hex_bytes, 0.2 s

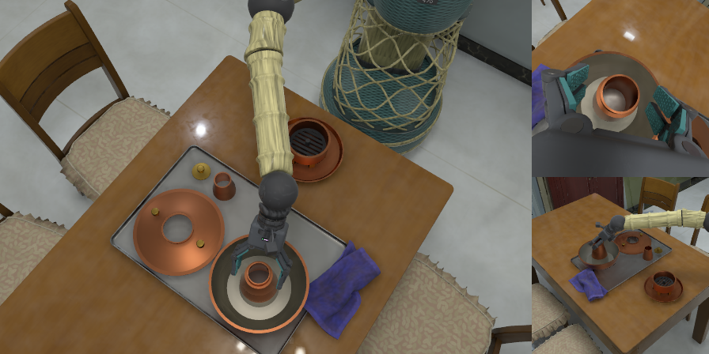R -13 1224 291, -20 75 -63, -95 0 30, 100. Camera 2181, 0 91 41, 100 0 0

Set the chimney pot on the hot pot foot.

7DD7FF84D7EE7FF8021C3
